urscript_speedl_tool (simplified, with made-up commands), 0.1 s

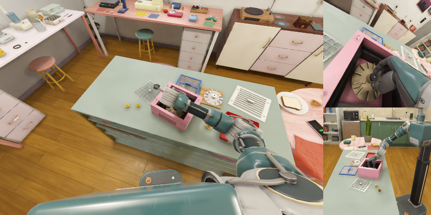R 93 600 391, -2 100 1, 70 1 72, 23, tips 14 26 125, 24 64 126, 6 63 126, -10 40 66, -22 39 60. Base. Head -5 58. Camera 666, 0 85 53, 100 0 0

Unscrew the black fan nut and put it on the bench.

speedl(in_tool([0.000, 0.000, 0.000, 0.00, 0.00, 0.00]), a=5)
rq_move(238)
set_thumb([0.002, 0.043, -0.014])
set_index([-0.009, -0.026, -0.012])
set_middle([0.000, -0.016, -0.013])
set_ring([0.001, -0.001, -0.024])
set_little([0.000, 0.000, -0.020])
set_base([0.000, 0.000, 0.00])
set_head([0.00, 0.00])
